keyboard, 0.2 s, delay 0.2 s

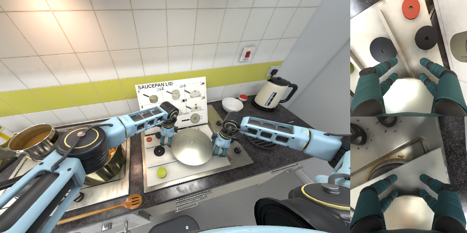R 222 570 318, -5 100 1, -19 0 -98, 44, tips 19 -30 131, 19 30 131, -19 31 131, -19 -31 131. L -43 559 370, -7 100 0, 19 1 98, 43, tips 19 30 131, 19 -30 131, -19 -31 131, -19 31 131. Base. Camera 618, 0 71 71, 100 0 0

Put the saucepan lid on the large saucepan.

R> a13 r29 s3 i1 j3 ring 0 0 -1 L> a12 r27 s2 k1 l4
